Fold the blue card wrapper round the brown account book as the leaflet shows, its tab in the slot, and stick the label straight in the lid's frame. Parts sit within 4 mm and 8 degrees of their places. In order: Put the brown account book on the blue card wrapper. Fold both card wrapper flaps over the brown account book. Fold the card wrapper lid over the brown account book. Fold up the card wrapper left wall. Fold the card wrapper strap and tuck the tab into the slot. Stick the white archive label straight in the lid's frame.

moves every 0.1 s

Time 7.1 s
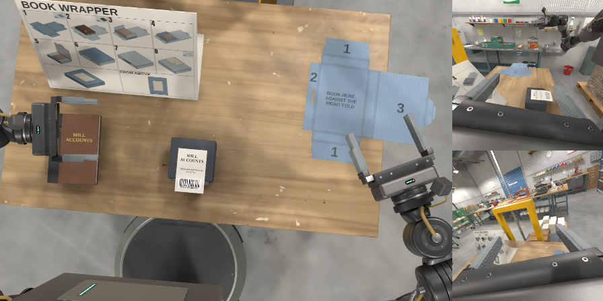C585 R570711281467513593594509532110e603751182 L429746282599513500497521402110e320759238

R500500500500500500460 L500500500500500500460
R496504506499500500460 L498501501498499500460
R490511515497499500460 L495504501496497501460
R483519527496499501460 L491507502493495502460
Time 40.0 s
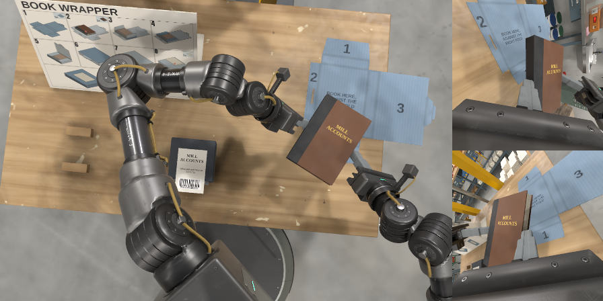C585 R578783274477568570587546483000e624760176 L548783292570570486551438441000e442751310

B510500513
B510500513
B510500512
B509500511
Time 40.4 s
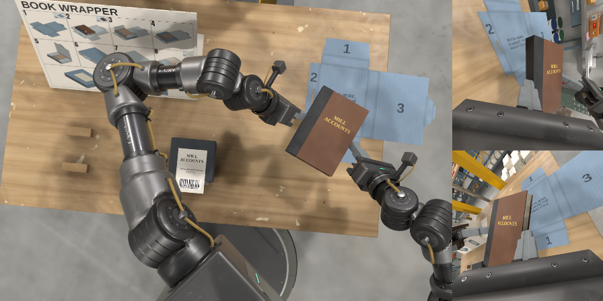C585 R577783279475568569588546487000e627760184 L547783297570570489553438443000e440751311

B508500510
B507500508
B505500506
B503500504
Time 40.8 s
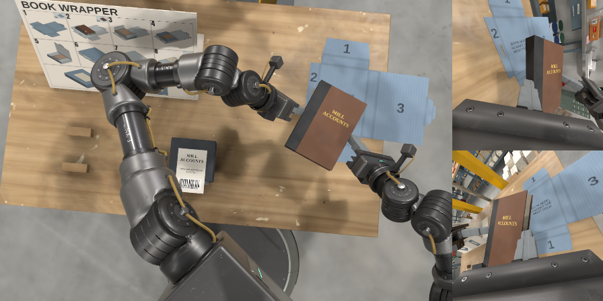C585 R577783283473568569588546488000e628760189 L546783300570570491555438444000e439751311

hold
B501500501
B502500501
B503500503
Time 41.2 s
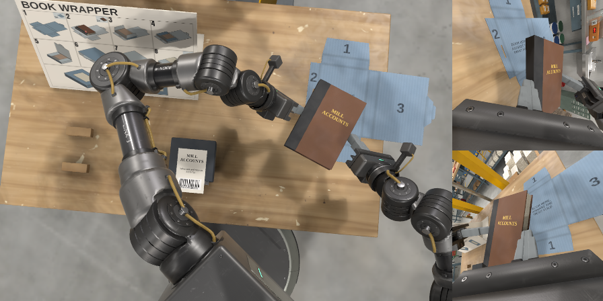C585 R577783284473568568588546489000e629760190 L545783300571570491555438444000e439751311

B505500506
B506500508
B507500509
B509500510
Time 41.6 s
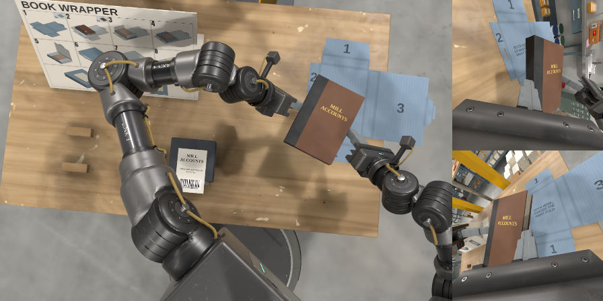C585 R576783287471568568588546491000e630760194 L544783303571570493556438446000e437751312

B510500512
B510500513
B510500513
B510500513
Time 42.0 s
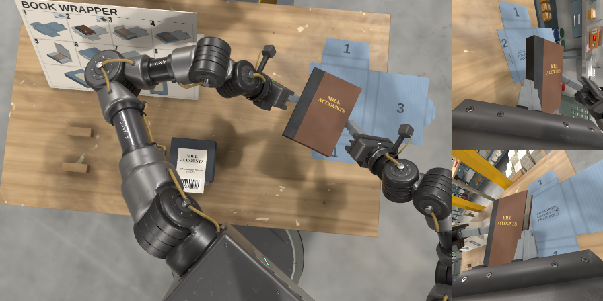C585 R575783293469568567588546494000e632760202 L543783308571570495558438448000e436751312

B510500513
B510500512
B510500511
B508500510
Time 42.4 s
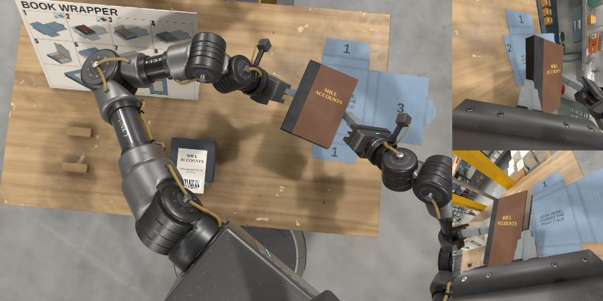C585 R574783298467568566589546497000e634760209 L541783312571570498560438450000e434751313

B507500509
B506500507
B504500505
B502500503
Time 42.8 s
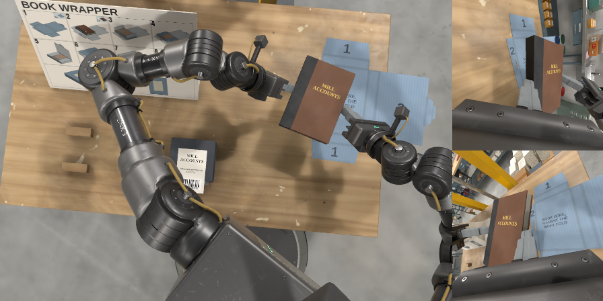C585 R573783301465568565589546499000e635760214 L540783314571570499561438451000e432751313

hold
B503500502
B506500506
B507500509
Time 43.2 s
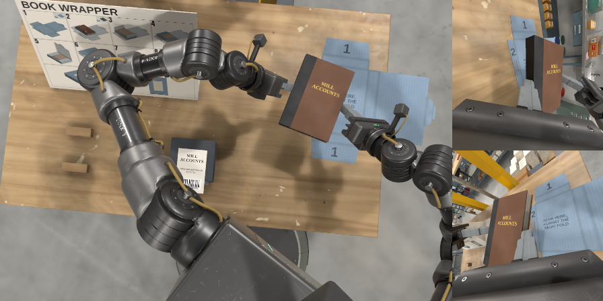C585 R572783303464568565589546500000e636760216 L539783316571570500562438452000e432751313

B507500509
hold
hold
hold
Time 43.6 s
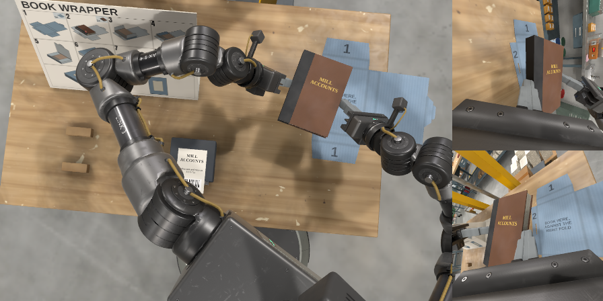C585 R571783305464568564589546501000e636760219 L538783317571570501562438452000e431751313

hold
hold
hold
hold
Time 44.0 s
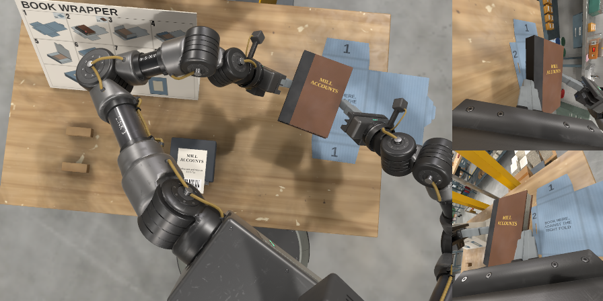C585 R572783305464568564589546501000e636760219 L538783317571570501562438452000e431751313

hold
hold
R509499503501498501500 L514499499500499499500
R523501506500495501500 L527501500500496499500
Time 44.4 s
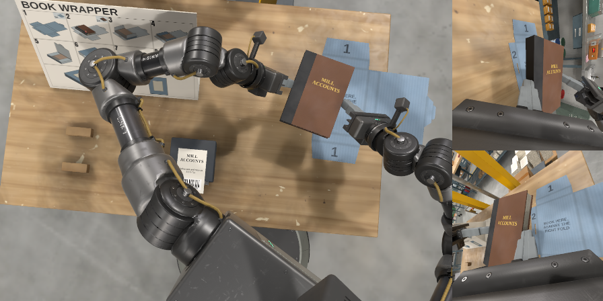C585 R574783305463568564589546502000e637760219 L541783317571570502563438453000e433752314

R537507510500492501500 L540507500499493499500
R544515511501491501500 L547515499500491499500
R542526511501490501500 L545526497500491499500
R534535509501490501500 L537535497500491499500
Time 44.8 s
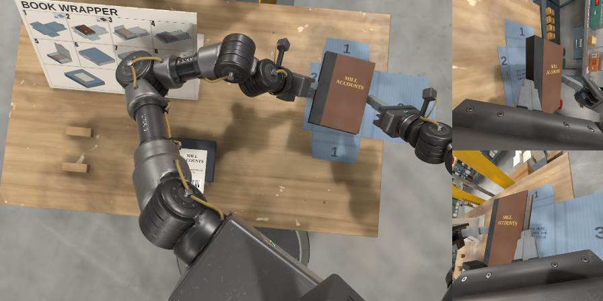C585 R592792310455568558587547514000e643758214 L558792318570570510568438461000e450762315

R522542508501491501500 L525542496500492499500
R512543506501493501500 L516543497500493499500
R504536504500495500500 L509537496499495499500
R500525502500497500500 L505525497500497499500
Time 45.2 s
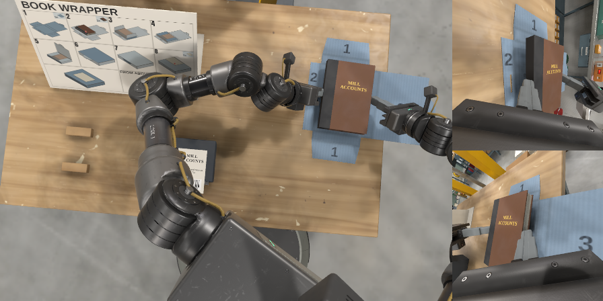C585 R598808312450568554586547521000e641760214 L563808317569571516571438467000e454776306

R497512501 L502512498500498499500
hold
hold
hold
R497498500501499501500
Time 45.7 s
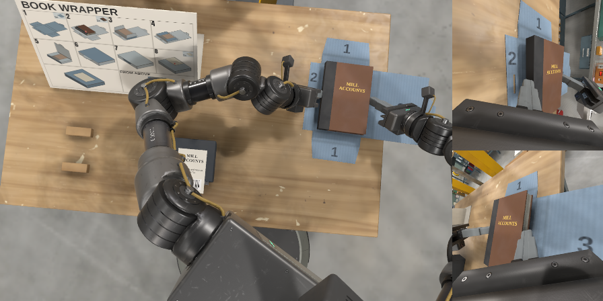C585 R598810312450568554586547521000e640761214 L563811317569571517572438468000e454778303

hold
hold
hold
R496504500 L502503499
R496509500 L502509499
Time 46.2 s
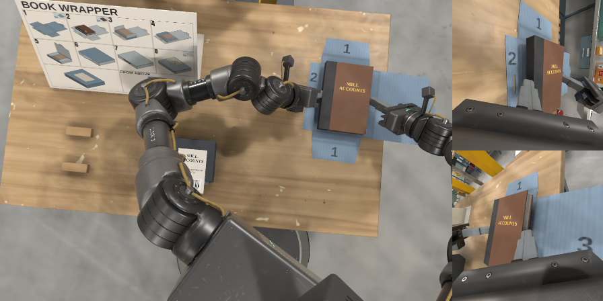C585 R598811312450567554586547522000e640761214 L563811317569571517572438468000e454778303

R495510500 L501510499500501499500
R496507500 L502507500
R496504500 L502503499
hold
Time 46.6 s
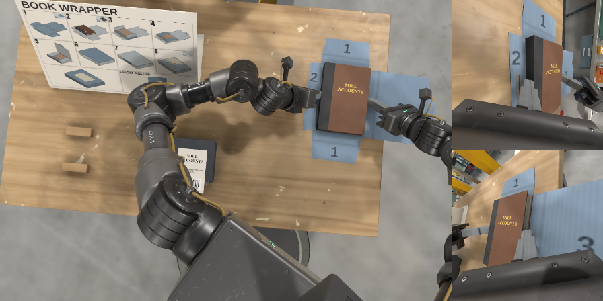C585 R598815312450567554586547522000e639762214 L563814317569570517571438467000e453779301

hold
hold
Le498492509
Le496481518
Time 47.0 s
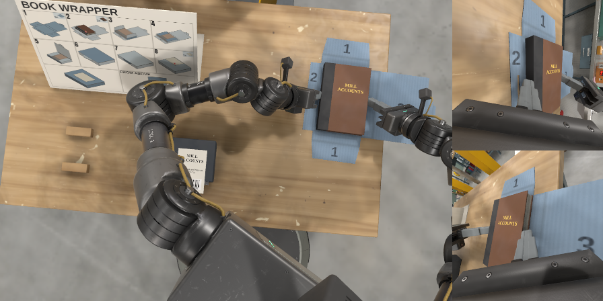C585 R598815312450567554586547522000e639762214 L563814317569570517571438468000e452778302

Le496475523
Le498475522
Le499475521
Le501475520
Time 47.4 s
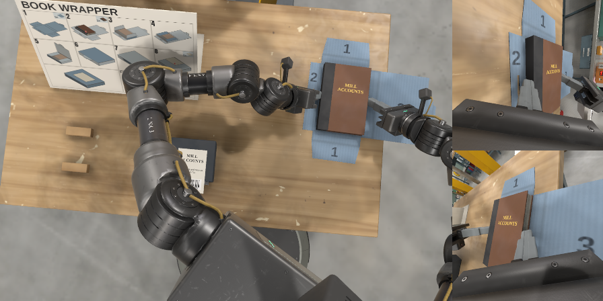C585 R598815312450567554586547522000e639762214 L563815317569570517571438467000e451768311

Le503475519
Le505475518
Le506476517
Le508476516
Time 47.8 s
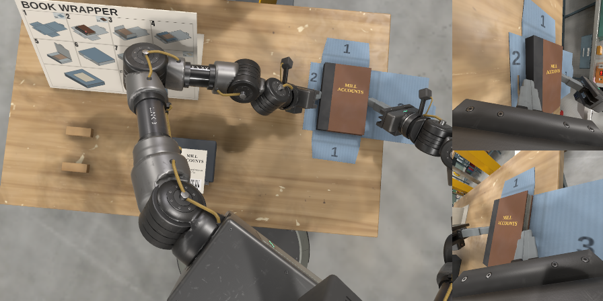C585 R598815312450567554586547522000e639762214 L563815317569570517571438468000e452758318

Le509477515
Le510476515
Le510479512
hold
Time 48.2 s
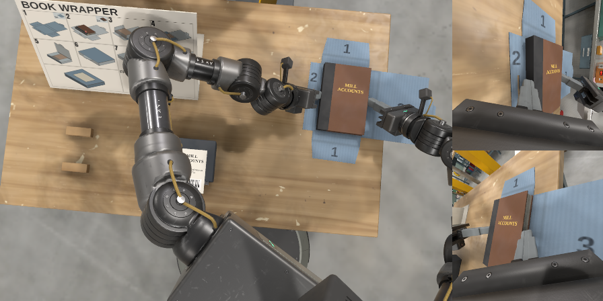C585 R598815312450567554586547522000e639762214 L563815317569570517571438467000e455748324

hold
hold
R502493499 L496494500
R506486497499500500500 L491487502500501500500
R503481491496499497500 L495481507502504504500
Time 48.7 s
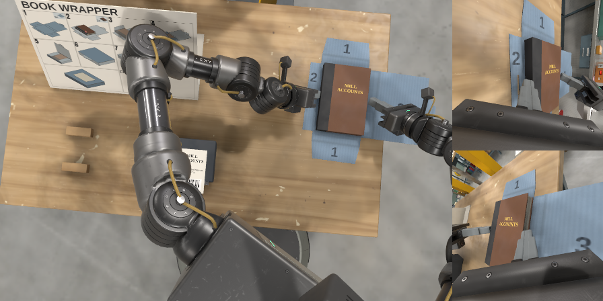C585 R599812312449567554586547522000e640761213 L561812317569570517571438467000e454746325

R495482482493497494500 L502482510505508509500
R489488479492496492500 L509486514507511512500e530471515
R488495477491496491500 L511493517507512514500e535474513
R487498476490496491500 L511496519507512514500e536477510
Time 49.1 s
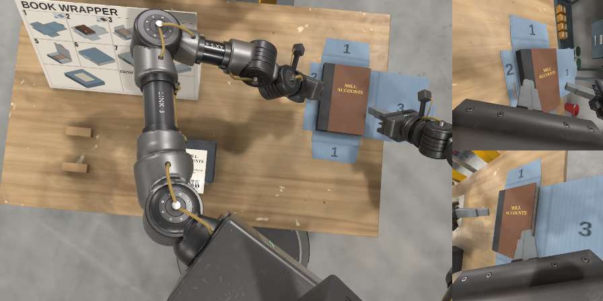C585 R596807304455577544589540521000e643756215 L564807322560578514574452452000e463735330

R487498476490496491500 L510498519507512514500
R487499476490496491500e501482513 L509498519508512514500
R488499475490496490500e503476514 L509498520508512514500
R490500475490496490500e502474515 L508499521508511514500
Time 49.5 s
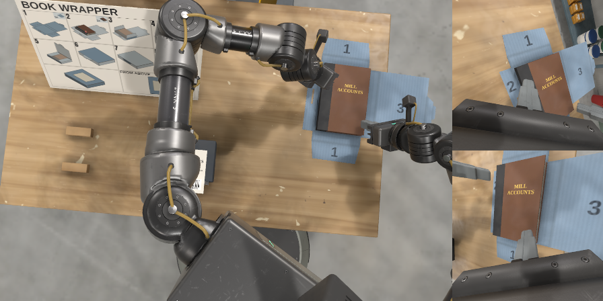C585 R591806294464588531593530521000e643749219 L568806331546588514571472435000e477728333

R490501474490495491500e499476515 L508500523508511514500
R491501474490495491500e496478516 L508501524508512514500
R491502475490496491500e494477517 L508502525508512514500
R491504475490496491500e492478518 L507503526508512514500
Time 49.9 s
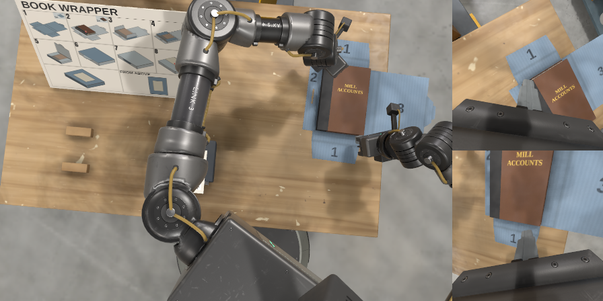C585 R587807283475595517595521523000e642740226 L571807341531594517562494422000e492722332

R492504475490496491500e490477519 L507503527508512513500
R493504474490496491500e488478519 L508504528508512513500
R493503474490496490500e486478519 L508504529508512514500
R493504474491496491500e483482519 L509504530508511514500
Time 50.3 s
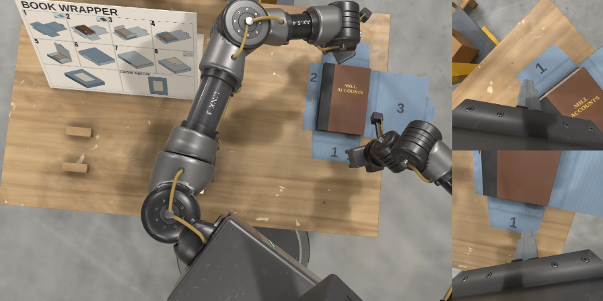C585 R584809273488599502596511527000e638731233 L574808352516596523547514413000e507718328

R494506476491496491500e482483518 L509505529508511513500
R496513481492497493500e483489515 L507512523507509510500
R497520487495498495500e486496511 L505520515505506507500
R498520494e490501507 L502522508
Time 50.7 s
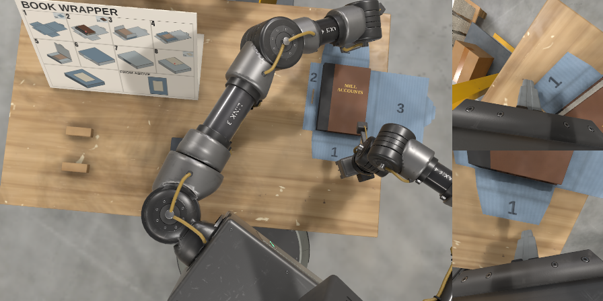C585 R582814265498600492595504530000e631727239 L577813362505595530532527409000e522721320

R499516498499500499500e495501503 L501517503501501501500
R500509499e497501502 L500509500
L500503499
hold
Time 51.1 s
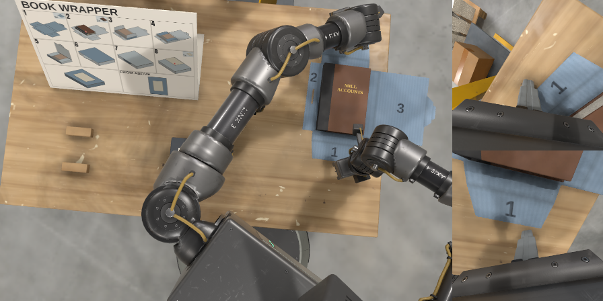C585 R582818264499600491595503530000e630727240 L577817363504595531531528409000e524725319

hold
hold
R500501502 L498501496
R500501505e497494503 L497501493
R500501507e496491504 L498501492
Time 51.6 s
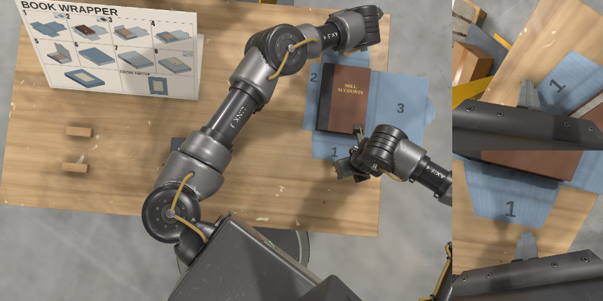C585 R582818264499600491595504530000e629726241 L577817361504595531531529409000e523724320

R500501508e496491504 L499501494
R500501506e497492503 L499501496
R500500504e497492503
Re498492502 L500500497
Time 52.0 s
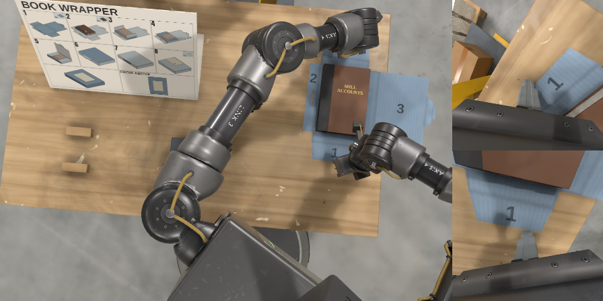C585 R582818266499600490595504530000e627722242 L576817360504595532531529410000e522724320

R500498504 L501498497
R500496504 L501496497
R500493504 L501493497
R500488505 L501490496
